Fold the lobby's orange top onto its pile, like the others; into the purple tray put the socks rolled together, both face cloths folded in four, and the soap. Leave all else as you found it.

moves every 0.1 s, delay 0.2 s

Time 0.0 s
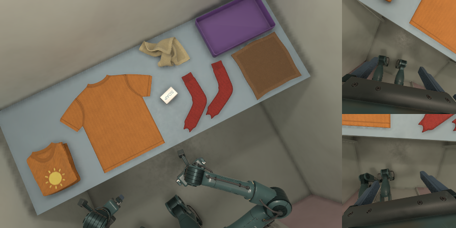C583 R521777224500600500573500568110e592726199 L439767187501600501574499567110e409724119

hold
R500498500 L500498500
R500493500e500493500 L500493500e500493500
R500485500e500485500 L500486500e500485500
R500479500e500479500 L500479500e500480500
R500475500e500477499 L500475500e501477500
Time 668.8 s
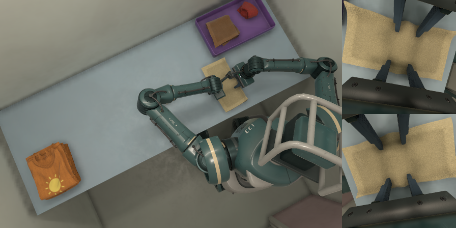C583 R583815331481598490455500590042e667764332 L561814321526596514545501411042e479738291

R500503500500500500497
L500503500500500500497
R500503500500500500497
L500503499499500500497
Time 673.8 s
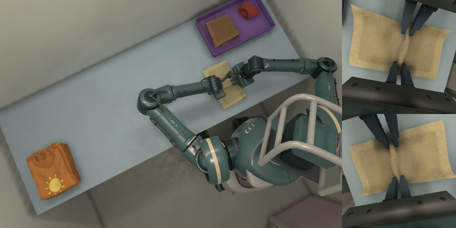C583 R582815331481598490455500589010e667764332 L561814321526595514544501410011e479738291

hold
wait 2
R501497500 L500497500
R502489500 L500489500
R502481501 L501481501499500501500
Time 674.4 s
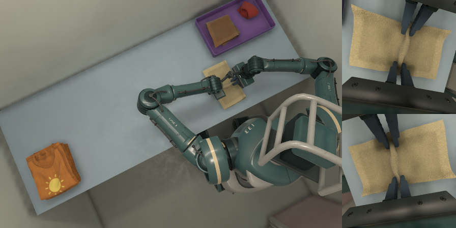C583 R583814331482598490455500589009e667764332 L561813321526596514545501410011e479738291

R503475502 L503475502
R504474503 L504473503499499500500
R505475503 L504474503
R506475505499500499500 L505475504499500499500
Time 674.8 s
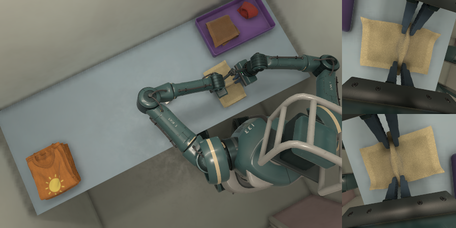C583 R584805331482598490455501589009e668760334 L562803322526596513545500411011e479733291

R506476507498500499500 L506476507498500499500
R507476510497500498500 L506476511497500499500
R507477514497500498500 L507476514497500499500e508486506
R508478517497500498500 L507478517497500499500
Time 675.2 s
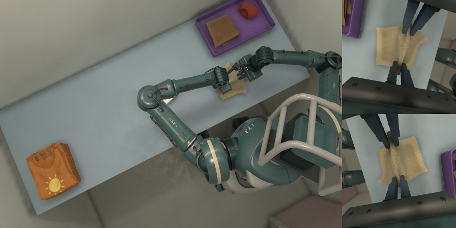C583 R586794334483598488455503589009e668755335 L565792325527596510545497411011e481728293

R508481519497500498500 L508480519497500499500
R508485520498500498500 L508484520498500498500
R508489520497500498500 L508489521498500498500
R509492521497500498500 L509493522497500498500
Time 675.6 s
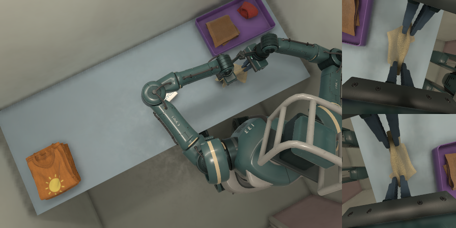C583 R589785342485597483455508589009e668750337 L568783333529596506545492411011e485724296

R510495523497500498500 L510495523496500498500
R511497525496500498500 L510496524496500498500
R511497525496500497500 L510496525497500498500
R510497526497500497500 L510497526497500499500
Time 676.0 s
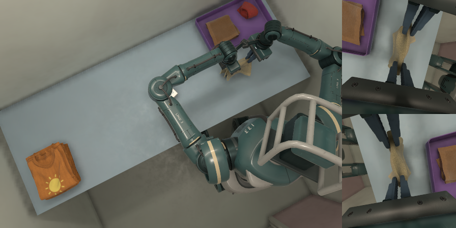C583 R594782352487597478455514588009e668748337 L573781343532595500544485412011e492726301

R508498526497500497500e492491504 L508498526497500499500e520501512
R505500525497500498500e491487504 L505499525497499498500e520500510
R502501524498500499500e491486504 L502501525e517503508
R500506524e489491504 L500506524500500500500
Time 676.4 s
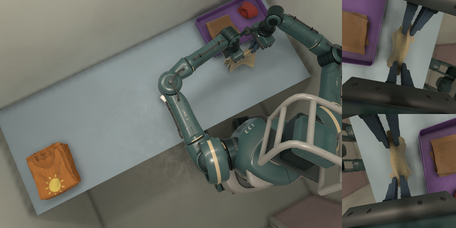C583 R597781363490596473456520588009e664744339 L576780354534594496544480413011e501727306

R498511525501500500500 L498510525501500501500
R496515524502500501500 L496515524502500501500
R495518522502500501500 L495517523503500501500
R495521519503500501500 L495520520504500502500
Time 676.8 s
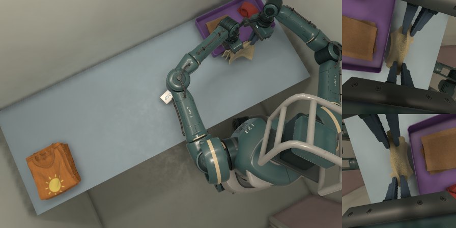C583 R597785374490596474456519588009e659742340 L575784364534594496544480413011e508730309

R495522517505500502500 L495522517505500502500
R494522515506500503500 L494523515505500502500
R493521515506500503500 L494521515506500503500
R492516517507500503500 L493515517507500504500
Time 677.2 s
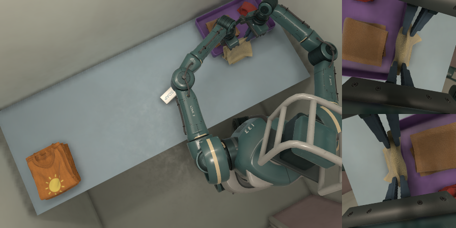C583 R595794381487597479455513589009e655746341 L573793372531595502545487412011e512735310

R491510519508501504500 L490510519508500504500
R489507520509501505500 L489507520509500504500e503497501
R489506521509500505500 L489505521509500504500
R488505522509500504500 L488503522509500505500
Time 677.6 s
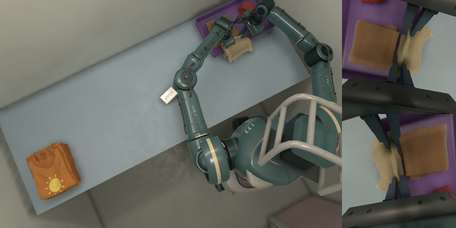C583 R591800389482598490456500590009e652748340 L569799380526596513545500411011e514736311

R487504522508500504500 L488504522508500505500
R486504522509500505500 L487504523509500504500
R486504522509500505500 L487504523509500504500
R486504523509500504500 L486504523508500504500
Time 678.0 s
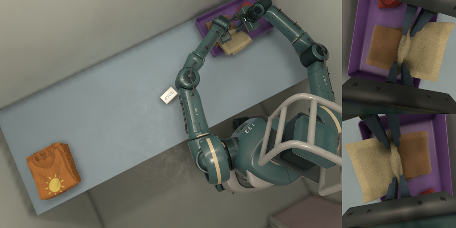C583 R585802399475597503456486589009e647748341 L564800390519595525545514412011e517737311

R486504523508500504500 L487504523508500504500
R487505522508500504500 L487504522508500504500
R489505520507500504500 L489504520507500504500
R491504516506500503500 L491503517506500503500
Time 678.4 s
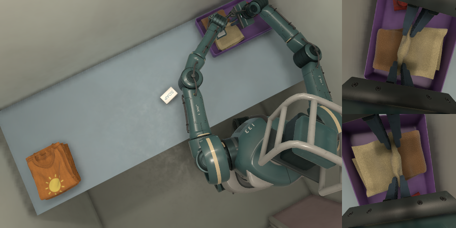C583 R580803409470594514457473586009e640749340 L558802399514592536543527414011e520739312

R493503512504500502500 L494502512504500502500
R496502506 L496501506
R499501502 L499500502501500500500
hold
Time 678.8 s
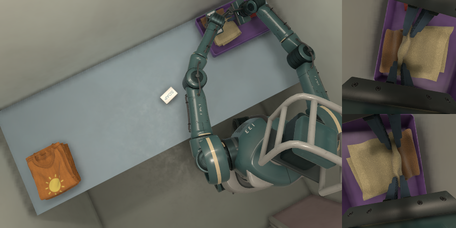C583 R577805414467592519457467584009e634749340 L555803405511590541542533416011e524741312

hold
hold
R501494497499500499500 L502494497498500499500
R503486493497500498500 L505487493496500498500
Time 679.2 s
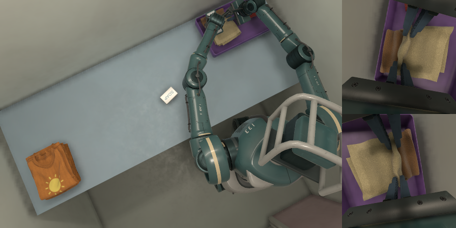C583 R577805414467592520457467584009e634749340 L555803405511590542542534416011e523741312

R506479488494501497500 L507479488494500497500
R508474485492501496500 L509475484492500496500e492482499
R509473482492500496500 L510473482492500496500
R510474480492499496500 L511475480492500496500
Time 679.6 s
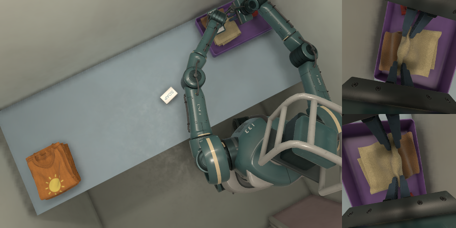C583 R579796409471595513457475587008e638745341 L558795400515593534544525414011e521736312

R512476479492500496500 L511476478492500495500
R512476478492500496500 L511476478491500495500
R511474479492500496500 L510474479492500496500
R510472481493500496500 L510473480494500497500
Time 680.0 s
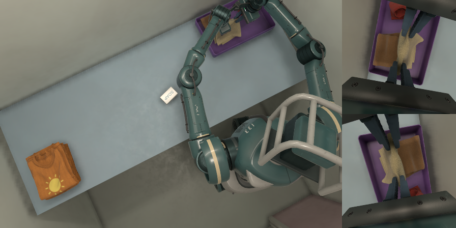C583 R584786400476597502456488589008e644741342 L563784391521595523545511411011e517729312

R509473481494500497500e511486500 L510473481495500498500
R511475480495500497500 L510475480495500498500e495483497
R513481477494500497500 L512480477494500497500
R515487473493500497500 L514486474493500497500
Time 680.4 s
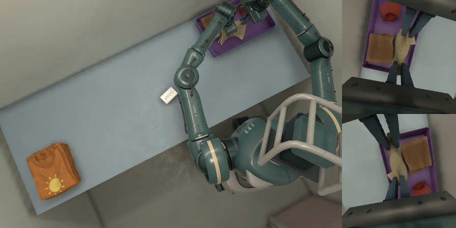C583 R588774392481598493456497590008e648736342 L567772382525596515545503411011e514723310

R515493472493500497500 L515493472493500496500
R515498474494500497500 L515498473494500496500
R512508477495500497500 L512508477495500497500
R510516483495500498500 L509516483496500498500
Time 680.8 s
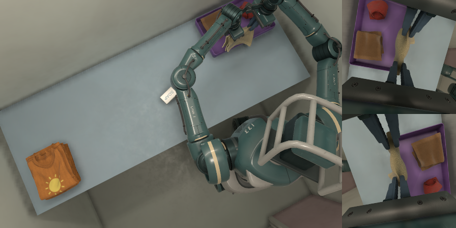C583 R594770380485598485456507589008e657737341 L573768370530595506545492411011e510721309

R506519489496500499500 L507519489497500499500
R504516493498500499500 L504517493498500499500
R502509496499500499500 L502509496
L500503499
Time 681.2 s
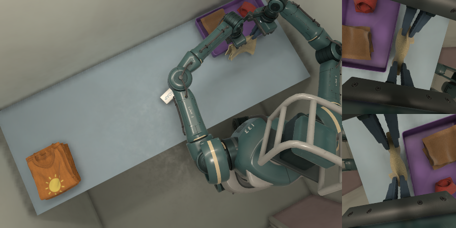C583 R597777374487597480456513589008e661741340 L577775365532595502545487412011e508725309

Le501495500
hold
R500500500
hold
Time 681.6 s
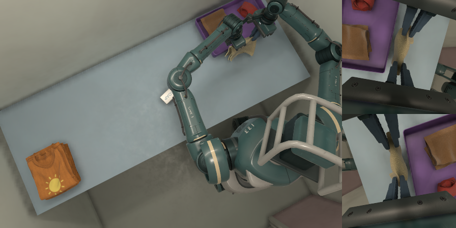C583 R597778374487597479456513589008e661742340 L577776365532595502545487412011e508725309

hold
hold
hold
hold
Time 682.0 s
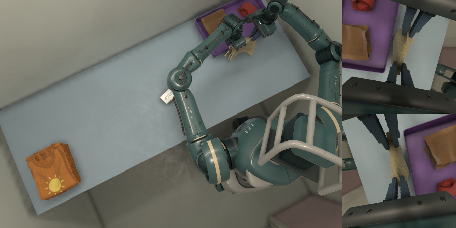C583 R597778374487597479456513589008e661742340 L577776365532595502545487412011e508725309

hold
hold
hold
hold
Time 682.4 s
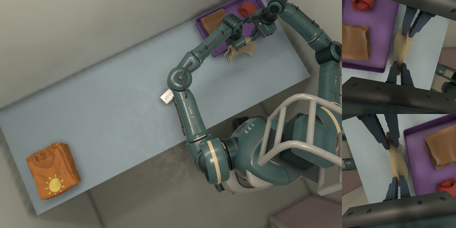C583 R597778374487597479456513589008e661742340 L577776365532595502545487412011e508725309

hold
hold
hold
hold
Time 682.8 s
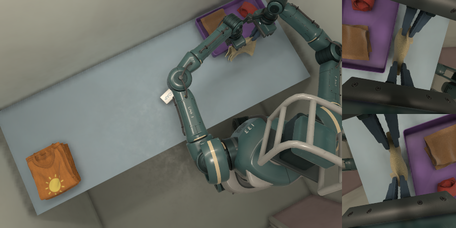C583 R597778374487597479456513589008e661742340 L577776365532595502545487412011e508725309

hold
R499505503499499500500 L499506502499501500500
R497511506 L497511505
R495516509 L495516509
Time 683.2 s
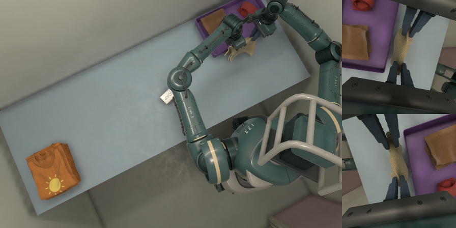C583 R597779374487597479456513589008e660742340 L577777365532595501544486411011e508725309

R494516513 L493516512
R491514516501500501500 L492514516502500500500
R490511519503500502500 L491511519504500501500
R489508520505500502500e485496503 L489508521505500502500
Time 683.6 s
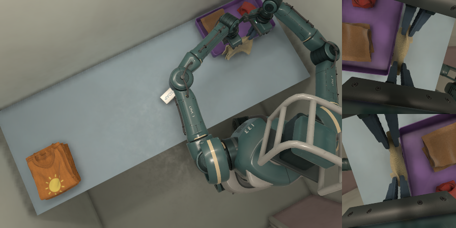C583 R595785380487597479455513588008e655744341 L574783370532595501544487411011e510730310

R488505522505500502500 L489506522505500503500
R488503523506500503500 L489503523506500503500
R488501523507500504500 L488501523506500503500
R487500522507500504500 L488499523507500504500
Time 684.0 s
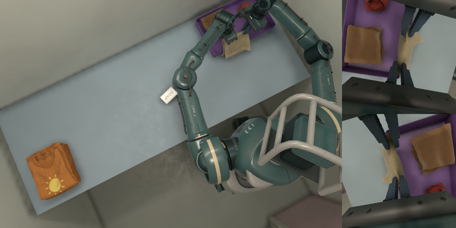C583 R590788389483598486455505589008e648743342 L569786380528596509544495411011e514731311

R486499522507500503500 L488499523508500504500
R487499523507500503500 L487499523508500503500
R487499522507500504500 L487499523507500503500
R487501522508500504500 L488500523507500504500
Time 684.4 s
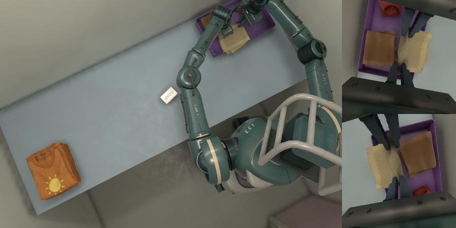C583 R584788399479598496455494589008e640741342 L563786390524595519544506411011e517731312

R487503522508500504500 L488502522508500504500
R487505521508500504500 L488505521508500504500
R488507519508500504500 L489506519508500504500
R490509517508500504500 L491509517508500504500
